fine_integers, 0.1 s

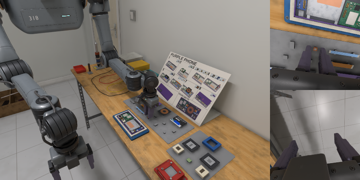R 598 -103 99, 0 0 -100, 0 -100 0, 94. L 432 320 37, 0 0 -100, -100 -3 0, 22. Base. Camera 973 -103 603, -73 45 -52, 53 85 -1
59831,-10286,9929,-31414,3,3,9400,43154,31991,3702,22504,-21910,81,2200,0,0,0

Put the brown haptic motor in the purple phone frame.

59839,-10265,9929,-31415,2,1,9400,43154,31988,3502,22515,-21926,53,2200,-9,12,1
